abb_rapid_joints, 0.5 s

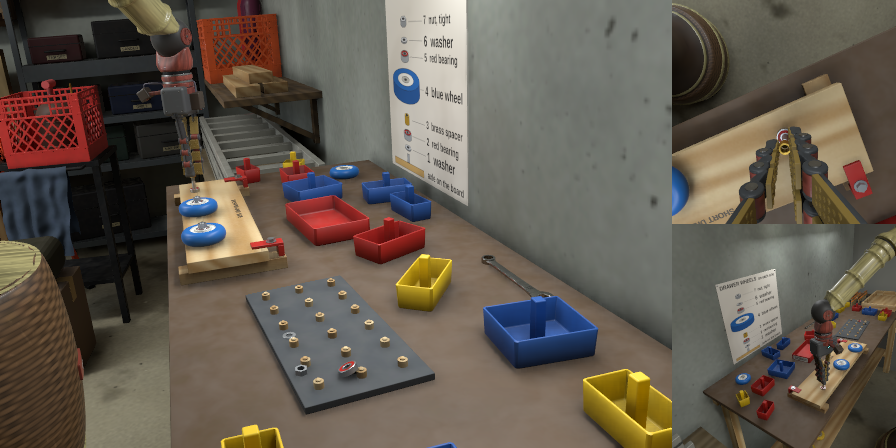R joints -43 19 29 82 0 50 73, 479 422 96, 0 0 -100, 49 87 0, 10. Torso joints 207. Base. Camera 274 -959 387, 35 88 -31, 92 -39 -7
MoveAbsJ [-43.3,18.5,29.4,81.7,-0.3,50.0,72.8], vmax, fine, tool0;
g_MoveTo 9.7;
Set_torso [207.3];
Set_base [0.0,0.0,0.0];

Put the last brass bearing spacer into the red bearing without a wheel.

MoveAbsJ [-43.4,19.3,29.9,81.6,-0.3,48.9,72.8], vmax, fine, tool0;
g_MoveTo 7.2;
